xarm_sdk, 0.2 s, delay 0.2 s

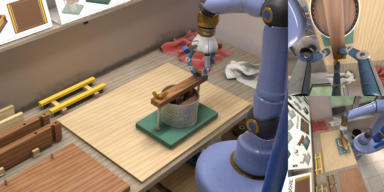R 376 -129 196, 0 0 -100, 75 -66 0, 36, tips 0 -25 146, 23 5 146, -23 17 147. Base. Camera -341 1075 1020, 52 -64 -56, -76 -65 3
arm.set_servo_cartesian([375.8, -129.4, 195.7, -179.8, 0.0, 49.0])
arm.set_gripper_position(214)
arm.move_thumb(0.0, -25.3, 146.4)
arm.move_index(23.4, 5.3, 145.5)
arm.move_middle(-22.9, 16.8, 147.4)
base.move(0.0, 0.0, 0.0)

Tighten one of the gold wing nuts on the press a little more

arm.set_servo_cartesian([377.7, -128.2, 195.5, -179.8, 0.1, 37.2])
arm.set_gripper_position(201)
arm.move_thumb(0.0, -25.4, 146.5)
arm.move_index(21.9, 18.9, 147.4)
arm.move_middle(-19.8, 7.2, 145.2)
base.move(0.1, 0.1, 0.0)
